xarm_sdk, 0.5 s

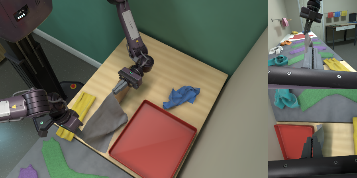R 491 -231 1030, 42 -1 -91, -91 0 -42, 2. L 498 13 1025, -18 -98 4, -96 17 -20, 2. Base. Camera 817 -381 1957, -24 42 -88, 85 53 2
right.set_servo_cartesian([491.0, -231.3, 1030.2, -155.4, -0.3, -90.1])
right.set_gripper_position(15)
left.set_servo_cartesian([498.0, 13.2, 1025.0, -79.9, -78.0, 159.7])
left.set_gripper_position(17)
base.move(0.0, 0.0, 0.0)

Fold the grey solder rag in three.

right.set_servo_cartesian([479.8, -230.8, 1024.8, -155.4, -0.4, -90.0])
right.set_gripper_position(0)
left.set_servo_cartesian([487.6, 13.5, 1020.1, -82.3, -76.4, 161.6])
left.set_gripper_position(0)
base.move(-0.1, -0.2, 0.0)
